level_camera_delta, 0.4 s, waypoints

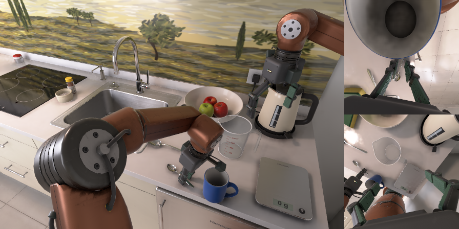R 314 406 565, 0 100 0, 93 0 37, 138. L 44 641 484, -18 97 18, -72 0 -70, 23. Camera 665, -1 59 81, 100 1 0

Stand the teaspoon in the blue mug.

R500500500 L500500500500502499477
